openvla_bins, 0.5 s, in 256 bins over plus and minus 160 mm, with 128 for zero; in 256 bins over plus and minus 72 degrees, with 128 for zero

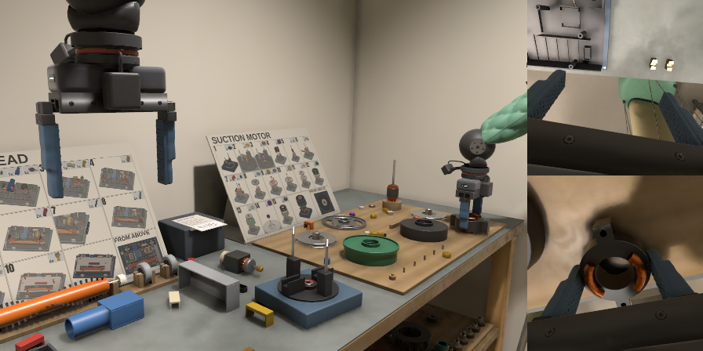R 564 125 1244, -1 98 18, 71 -12 69, 72. L -164 4 499, -1 98 18, 79 -11 61, 110. Base. Camera 1204, 1 -98 -18

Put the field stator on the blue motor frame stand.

125 111 123 128 128 128 143 128 128 129 128 128 128 255 128 128 128
